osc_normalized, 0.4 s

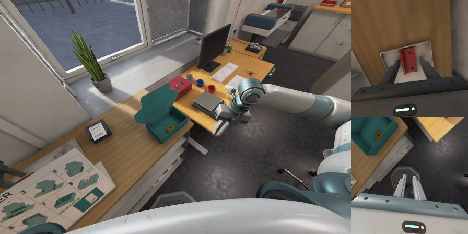R 404 -263 226, -3 18 -98, -22 -96 -17, 22. L 387 786 20, 0 -1 -100, 84 54 -1, 71. Base. Head -9 52. Camera 128 -10 756, 61 -9 -79, -15 -99 0

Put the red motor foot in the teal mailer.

[0.000, 0.000, 0.000, 0.000, 0.000, 0.000, 0.66, -0.001, -0.001, 0.004, 0.010, -0.001, 0.000, 0.52, 0.000, 0.000, 0.000, 0.000, 0.000]
